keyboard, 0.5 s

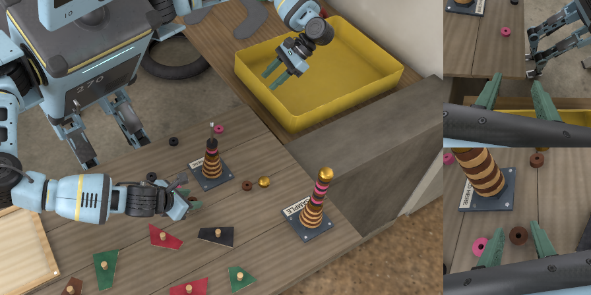R -70 1009 630, 52 71 48, 68 -1 -73, 41. L 162 917 1012, -66 71 -24, -36 -1 93, 48. Base. Camera 1033, 1 78 63, 100 -1 0

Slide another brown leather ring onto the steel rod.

R> f4
